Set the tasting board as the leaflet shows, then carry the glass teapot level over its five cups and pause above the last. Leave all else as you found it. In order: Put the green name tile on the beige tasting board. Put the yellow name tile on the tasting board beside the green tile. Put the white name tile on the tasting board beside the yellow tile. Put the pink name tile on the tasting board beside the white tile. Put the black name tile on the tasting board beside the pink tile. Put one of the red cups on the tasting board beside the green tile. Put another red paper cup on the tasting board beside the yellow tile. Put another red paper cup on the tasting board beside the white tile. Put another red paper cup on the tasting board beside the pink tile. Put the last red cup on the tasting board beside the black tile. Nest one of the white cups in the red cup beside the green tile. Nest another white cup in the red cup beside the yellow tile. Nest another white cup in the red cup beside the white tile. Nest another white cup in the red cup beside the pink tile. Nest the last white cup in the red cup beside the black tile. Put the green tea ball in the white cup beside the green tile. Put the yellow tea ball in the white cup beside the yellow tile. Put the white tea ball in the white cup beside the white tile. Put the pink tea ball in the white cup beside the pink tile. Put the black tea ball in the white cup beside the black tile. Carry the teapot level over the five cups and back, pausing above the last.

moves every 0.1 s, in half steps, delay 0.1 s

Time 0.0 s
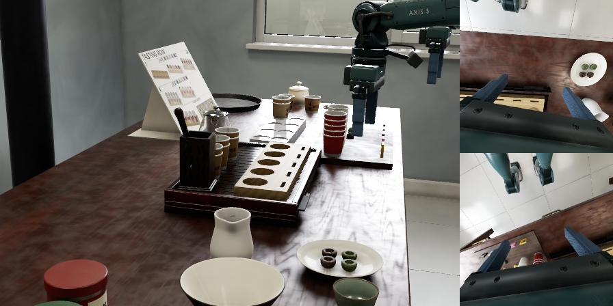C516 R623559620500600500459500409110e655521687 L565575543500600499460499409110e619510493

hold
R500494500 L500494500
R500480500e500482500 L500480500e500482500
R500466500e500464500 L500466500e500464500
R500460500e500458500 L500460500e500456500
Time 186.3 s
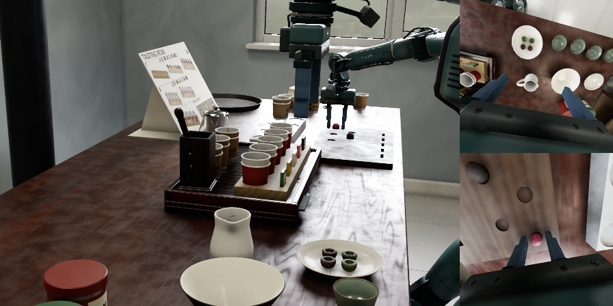C516 R585619737500600500403500525036e636544685 L527552479500600499475499403110e586505434

hold
R504502500500500500500
hold
hold
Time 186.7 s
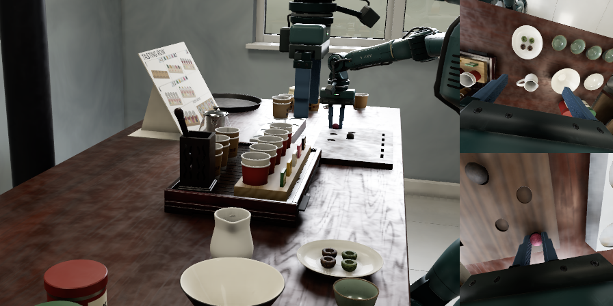C516 R585619737500600500403500525021e637544685 L527552479500600499475500403110e586505434

hold
hold
R500490500
R497476495
R484462468
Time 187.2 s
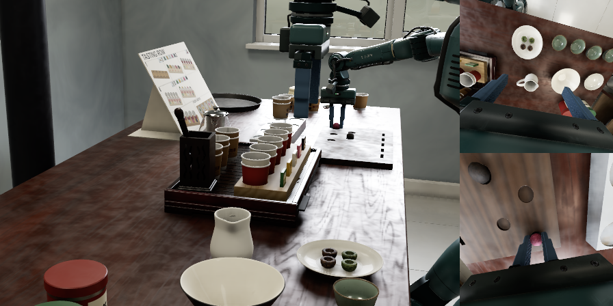C516 R586616736500600500403500525021e638543685 L527552480500600499475499403110e586505434

R467456436e530472505
R459456416
R454460407
R454466402
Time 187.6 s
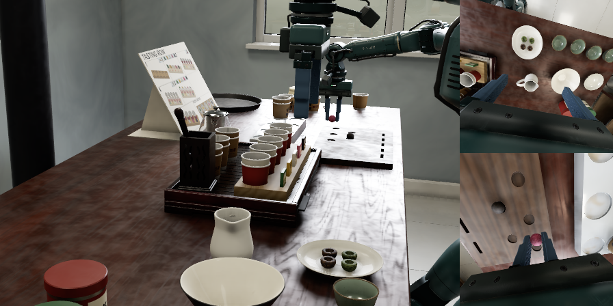C516 R577607720500600501403500525021e643539686 L527552479501600499475499403110e586505434

R453470400
R451470400
R451470401
R451472401
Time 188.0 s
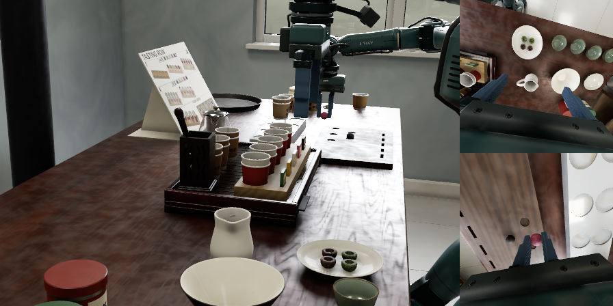C516 R567601699500600501403500525021e641538686 L527552479500600499475499403110e586505434

R451472401
R453472400e456488498
R453470400
R451470401
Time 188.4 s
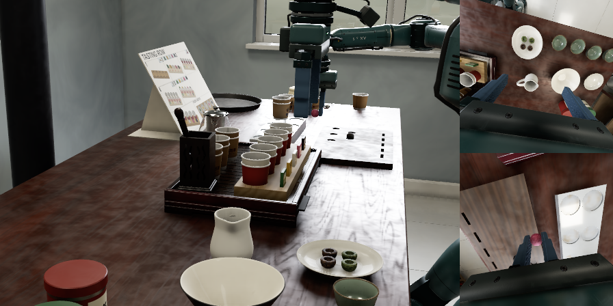C516 R557595678500600501403500525021e632536685 L527552479500600499475499403110e586505434

R451472401
R453472400
R453472400
R451472401
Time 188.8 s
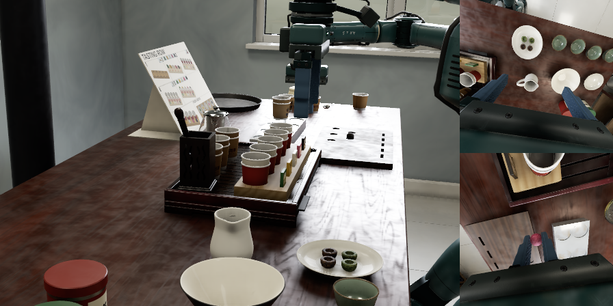C516 R547588656500600500403500525021e617534681 L527552479500600499475499403110e586505434

R451472401e428482465
R451470401
R451472401
R453480400
